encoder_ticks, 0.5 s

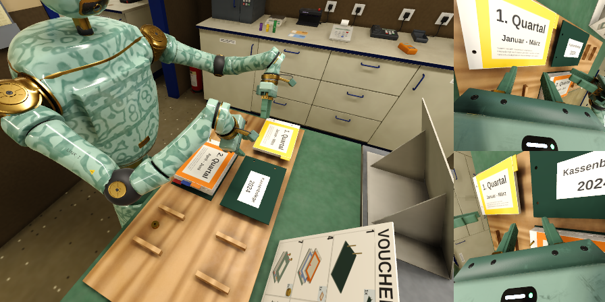R joints 68 5 -54 87 85 -101 89, 539 84 110, 23 48 -84, 16 -87 -46, 50. L joints 56 46 -28 88 122 -112 61, 553 280 114, 16 -53 -83, -7 -85 53, 50. Torso joints 301. Base. Camera 702 -407 609, -29 63 -72, 90 43 2
2821,2105,1429,3043,3019,902,3061,50,2686,2575,1725,3054,3434,771,2746,50,301,0,0,2048

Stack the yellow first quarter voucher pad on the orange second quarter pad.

2913,1900,1437,2663,2900,1070,2852,50,2827,2512,1731,2701,3415,684,2563,50,301,0,0,2048
